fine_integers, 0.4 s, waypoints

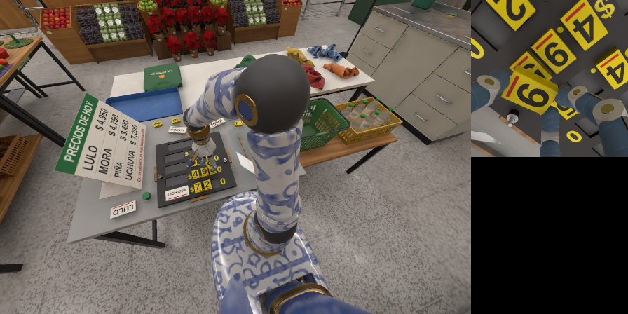R 397 134 78, 2 -1 -100, 95 30 2, 35, tips 0 -49 147, 12 7 149, -11 7 149. Base. Camera 7 130 670, 52 -17 -84, -30 -95 0
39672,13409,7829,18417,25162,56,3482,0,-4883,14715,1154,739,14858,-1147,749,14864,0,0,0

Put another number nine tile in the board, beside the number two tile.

33065,12805,5257,22163,22023,-138,1989,0,-4302,14652,918,377,14719,-921,394,14724,-4,-3,1
